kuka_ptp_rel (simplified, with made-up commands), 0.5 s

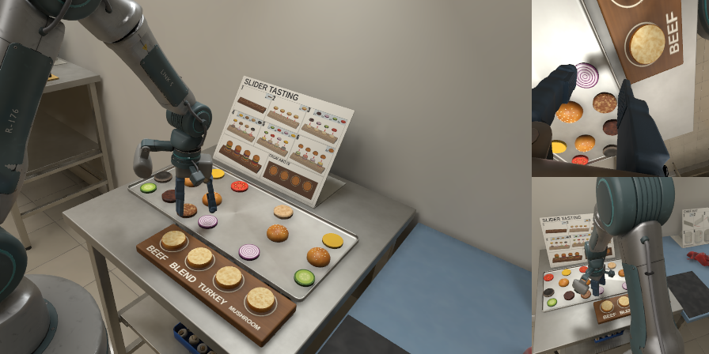R joints 28 26 118 5 41 -51, 429 -198 70, -5 10 -99, -31 95 11, 63. Torso joints 205. Base. Camera -321 -434 648, 85 4 -52, 8 -99 6

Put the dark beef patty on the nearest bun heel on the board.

PTP_REL {A1 -12.36, A2 6.60, A3 -11.36, A4 0.35, A5 3.92, A6 12.33}
